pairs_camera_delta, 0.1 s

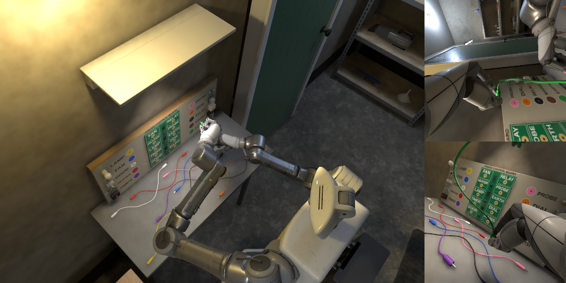R 6 46 1639, -64 45 62, -73 -61 -31, 0, tips 17 39 134, 17 61 135, 7 48 70, -11 45 61. L -35 -73 1413, -46 -42 78, -79 59 -15, 0, tips 17 -39 135, 17 -62 135, 7 -48 67, -11 -47 60. Base. Camera 1492, 6 -55 -83

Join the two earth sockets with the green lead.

R: position x=+4 y=-16 z=-16 rotation rx=+8.5 ry=-2.6 rz=-1.3 thumb thumb_x=+2 thumb_y=+20 thumb_z=-7 index index_x=+3 index_y=-18 index_z=-8 middle middle_x=+0 middle_y=+1 middle_z=-2 ring ring_x=+0 ring_y=+0 ring_z=+0 | L: position x=-6 y=+12 z=+5 rotation rx=+1.7 ry=+0.8 rz=-2.2 grip=-1 thumb thumb_x=+0 thumb_y=-10 thumb_z=-3 index index_x=+1 index_y=+8 index_z=-2 middle middle_x=+0 middle_y=+0 middle_z=+0 ring ring_x=+0 ring_y=+1 ring_z=+1 | base forward=+0 left=+0 turn_left=+0.0
